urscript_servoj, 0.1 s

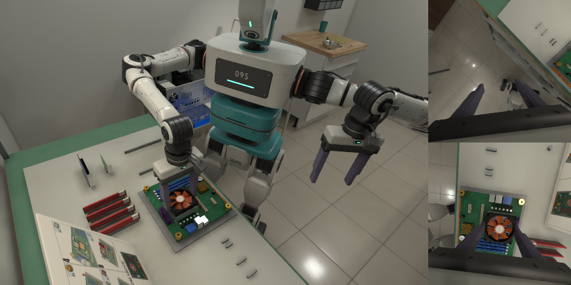R joints 96 8 -98 72 -82 84 -2, 511 -4 89, 0 1 -100, 91 -42 0, 79. L joints 121 87 -96 128 107 -108 -110, 300 368 199, 0 0 -100, 45 -89 0, 90. Torso joints 367. Base. Camera 908 278 703, -71 -33 -63, -48 88 7
servoj([1.6781, 0.1415, -1.7157, 1.2581, -1.4247, 1.4697, -0.0336]) # right
rq_move(98) # right
servoj([2.1109, 1.5204, -1.6762, 2.2388, 1.8672, -1.8899, -1.9136]) # left
rq_move(77) # left
set_torso([0.367])
set_base([0.000, 0.000, 0.0000])

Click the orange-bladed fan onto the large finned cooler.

servoj([1.6779, 0.1429, -1.7163, 1.2610, -1.4249, 1.4698, -0.0326]) # right
rq_move(68) # right
servoj([2.1099, 1.5210, -1.6772, 2.2395, 1.8657, -1.8886, -1.9141]) # left
